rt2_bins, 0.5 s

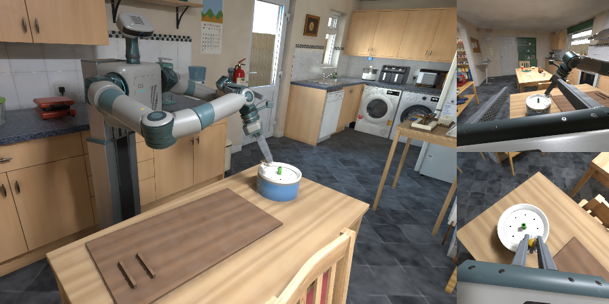R 764 -95 165, 47 11 -88, 24 -97 0, 20. L 587 174 349, 78 -62 -7, -61 -78 13, 128. Base. Camera 941 -1083 583, -31 87 -38, 93 36 6

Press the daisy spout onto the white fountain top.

0 129 128 128 128 128 128 252 128 128 128 128 128 128 0 128 128 128
